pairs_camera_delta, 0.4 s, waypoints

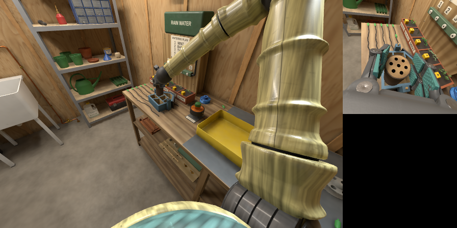R -85 -221 856, -22 -9 97, 97 -16 20, 54. Base. Head -31 39. Camera 602, 0 -78 -63

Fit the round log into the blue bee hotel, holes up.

position x=-13 y=-65 z=+118 rotation rx=+0.9 ry=+8.2 rz=+6.8 grip=-4 | base forward=+0 left=+0 turn_left=+0.0
